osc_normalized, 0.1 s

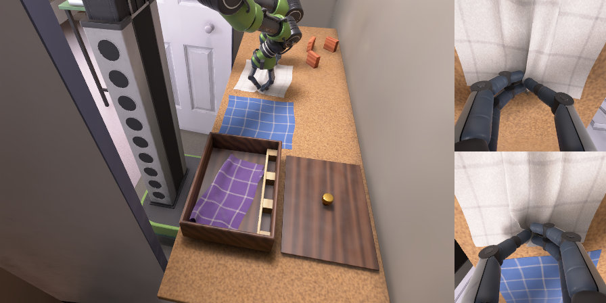R 301 158 835, 0 0 -100, 100 -3 0, 0, tips 0 -8 142, 12 9 145, -12 8 145. L 310 348 837, 1 0 -100, -100 3 -1, 0, tips 0 -2 142, 12 -18 145, -12 -13 146. Base. Camera 354 -759 1451, -14 66 -74, 98 20 0

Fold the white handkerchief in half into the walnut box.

[0.000, 0.000, 0.000, 0.000, 0.000, 0.000, 1.00, 0.000, 0.000, 0.000, 0.000, 0.000, 0.000, 0.000, 0.000, 0.000, 0.000, 0.000, 0.000, 0.000, 0.000, 0.000, 1.00, 0.000, 0.000, 0.000, 0.000, 0.000, 0.000, 0.000, 0.000, 0.000, 0.000, 0.000, 0.000]
